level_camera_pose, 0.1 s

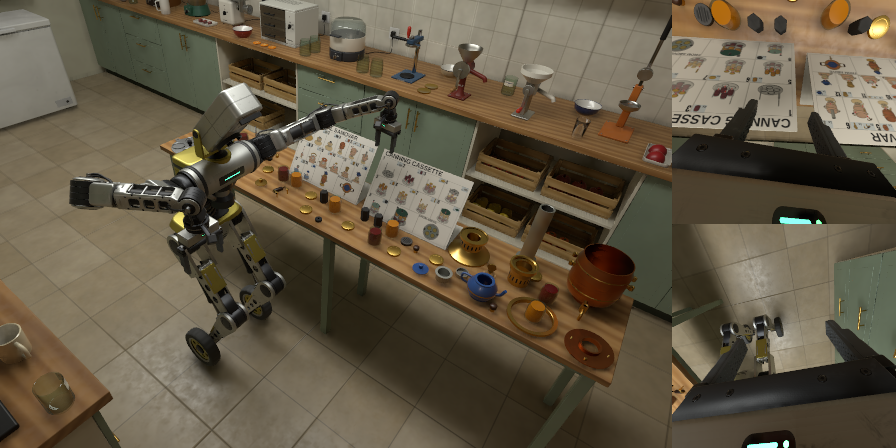R -349 895 923, 0 100 0, -60 0 -80, 110. L 248 887 1632, 0 100 0, -69 0 72, 71. Base. Camera 1195, 3 63 78, 100 -5 0
R413724481500600500440500420110 L562722658500600500431500572071 B500500500

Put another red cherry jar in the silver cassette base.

B521500500
